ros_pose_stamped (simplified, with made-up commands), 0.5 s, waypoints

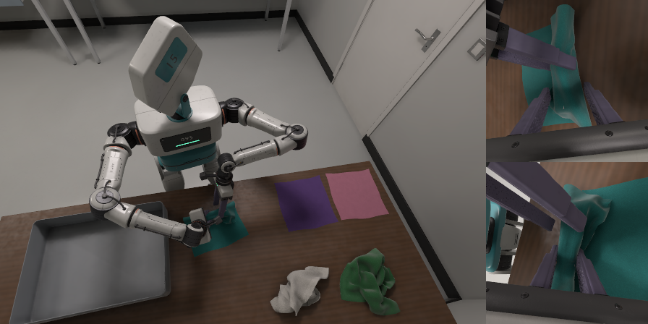R 405 -4 838, -46 28 -84, 88 0 -47, 33. L 395 50 860, 32 -25 -91, -94 -1 -33, 64. Base. Camera 752 -38 1888, -46 23 -86, 35 93 6
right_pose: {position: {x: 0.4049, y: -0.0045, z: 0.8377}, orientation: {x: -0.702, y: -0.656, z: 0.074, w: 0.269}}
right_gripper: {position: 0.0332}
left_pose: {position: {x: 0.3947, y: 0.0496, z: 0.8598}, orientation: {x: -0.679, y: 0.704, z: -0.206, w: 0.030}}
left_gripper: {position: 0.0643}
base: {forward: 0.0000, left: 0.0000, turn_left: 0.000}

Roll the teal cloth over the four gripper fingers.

right_pose: {position: {x: 0.4077, y: -0.0054, z: 0.8388}, orientation: {x: -0.678, y: -0.607, z: 0.191, w: 0.367}}
right_gripper: {position: 0.0235}
left_pose: {position: {x: 0.4097, y: 0.0490, z: 0.8404}, orientation: {x: -0.639, y: 0.691, z: -0.306, w: 0.142}}
left_gripper: {position: 0.0533}
